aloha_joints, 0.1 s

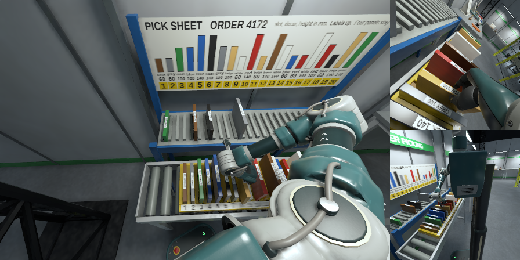R joints 67 69 -123 125 -131 92 6, 237 -345 907, -1 -1 -100, -39 -92 1, 2, tips 15 36 124, 15 62 125, 6 45 62, -10 43 56, -22 42 51. Torso joints 864. Base. Head -26 52. Camera 120 -38 1578, 55 -27 -79, -44 -90 0
[1.168, 1.200, -2.154, 2.186, -2.291, 1.608, 0.109, 0.02, 0.015, 0.036, 0.124, 0.015, 0.062, 0.125, 0.006, 0.045, 0.062, -0.010, 0.043, 0.056, -0.022, 0.042, 0.051, 0.864, 0.000, 0.000, 0.000, -0.455, 0.909]

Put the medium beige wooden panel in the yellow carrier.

[1.140, 1.172, -2.152, 2.143, -2.300, 1.580, 0.115, 0.00, 0.021, 0.073, 0.104, 0.024, 0.024, 0.104, 0.006, 0.044, 0.063, -0.010, 0.043, 0.056, -0.022, 0.042, 0.051, 0.864, 0.000, 0.000, 0.000, -0.452, 0.907]
